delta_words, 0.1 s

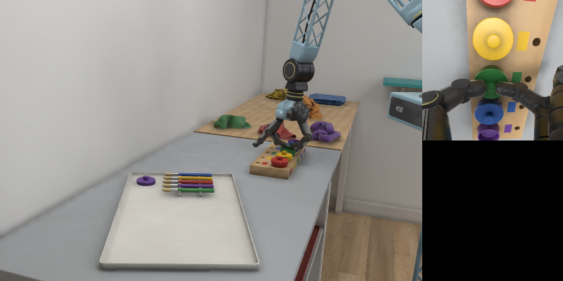R 292 450 1647, -6 100 -1, -94 -5 34, 12, tips 0 -21 158, 30 110 169, 0 14 160, -30 106 170. Base. Camera 510, 1 25 97, 100 -4 0

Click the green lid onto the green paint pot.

R down 2 close 12t500502499i500505496m500496498r500500500 B500500500
